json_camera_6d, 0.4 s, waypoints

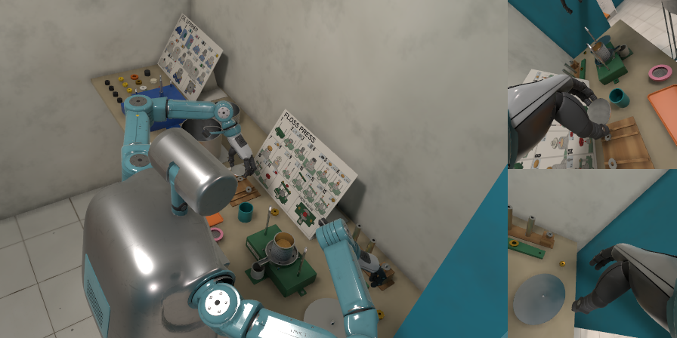R 269 295 1175, -10 74 66, 99 4 10, 80, tips 15 -1 124, 24 94 125, 7 94 125. L -50 1 1604, -9 72 68, -77 -48 42, 53, tips 15 -10 125, 24 -79 125, 6 -78 125. Base. Camera 1264, 10 -73 -68
{"right": {"position": [0.269, 0.295, 1.175], "rotation": [-0.048, -0.668, 0.743, 0.994, 0.042, 0.101], "gripper": 0.080, "thumb": [0.015, -0.001, 0.124], "index": [0.024, 0.094, 0.125], "middle": [0.007, 0.094, 0.125]}, "left": {"position": [-0.050, 0.001, 1.604], "rotation": [-0.633, 0.490, -0.600, -0.769, -0.484, 0.416], "gripper": 0.053, "thumb": [0.015, -0.010, 0.125], "index": [0.024, -0.079, 0.125], "middle": [0.006, -0.078, 0.125]}, "base": [0.000, 0.000, 0.000]}

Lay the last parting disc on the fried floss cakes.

{"right": {"position": [0.269, 0.294, 1.175], "rotation": [-0.048, -0.668, 0.742, 0.994, 0.041, 0.101], "gripper": 0.080, "thumb": [0.015, -0.002, 0.124], "index": [0.024, 0.094, 0.125], "middle": [0.007, 0.094, 0.125]}, "left": {"position": [0.022, 0.048, 1.484], "rotation": [-0.400, 0.598, -0.695, -0.913, -0.330, 0.241], "gripper": 0.038, "thumb": [0.015, -0.016, 0.125], "index": [0.023, -0.077, 0.125], "middle": [0.006, -0.075, 0.125]}, "base": [0.000, 0.000, 0.000]}
